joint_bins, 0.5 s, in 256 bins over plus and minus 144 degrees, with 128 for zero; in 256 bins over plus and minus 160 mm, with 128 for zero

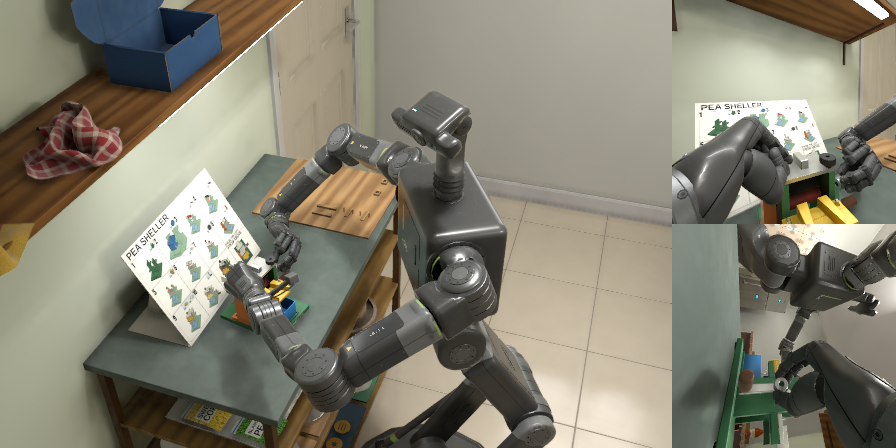R joints 56 69 -100 71 3 90 -12, 361 -310 86, 49 82 -30, -70 57 43, 13, tips 14 32 124, 24 60 125, 6 60 125, -10 43 56, -22 41 51. L joints 70 16 -96 87 -112 -6 -142, 436 -201 167, -14 -81 -57, -63 52 -58, 0, tips 21 -44 80, 18 -48 125, 6 -44 74, -10 -40 66, -22 -39 59. Torso joints 367. Base. Camera 406 1268 1382, -11 -80 -59, -99 16 -3

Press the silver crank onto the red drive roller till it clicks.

128 127 128 128 127 128 128 0 128 128 128 128 128 128 128 128 128 128 128 128 128 128 128 128 128 128 128 128 128 128 0 128 128 128 128 128 128 128 128 128 128 128 128 128 128 128 128 128 128 128
